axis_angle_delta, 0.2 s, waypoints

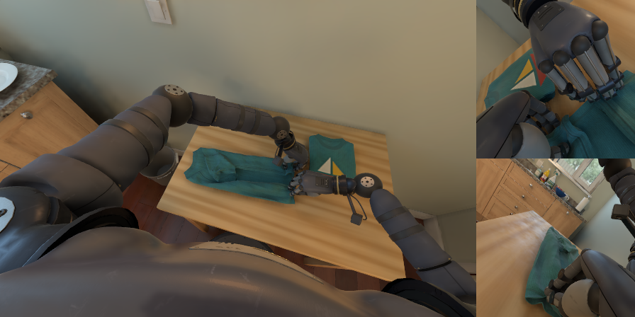R 364 -135 807, 0 41 -91, 0 91 41, 0, tips 15 44 124, 22 50 125, 4 51 127, -12 47 122, -28 49 109. L 471 -120 796, 0 6 -100, 0 100 6, 18, tips 15 -30 124, 21 -61 126, 4 -64 126, -12 -64 122, -28 -66 109. Camera 114 14 1432, 48 11 -87, 22 -98 0

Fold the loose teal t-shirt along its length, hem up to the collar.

right position: 0.1 0.0 0.0; thumb: 0.6 3.8 -2.4; index: -0.4 -2.4 -1.2; middle: 0.2 -1.5 -0.9; ring: 0.0 0.1 0.0; little: 0.0 0.1 0.0
left position: 0.0 0.4 -0.2; rotation: 0.97 0.23 0.00 1.0; gripper: 0.9; thumb: 0.0 -0.4 0.0; index: 0.0 0.6 0.0; middle: 0.0 0.6 0.0; ring: 0.0 0.5 0.0; little: 0.1 0.6 0.0
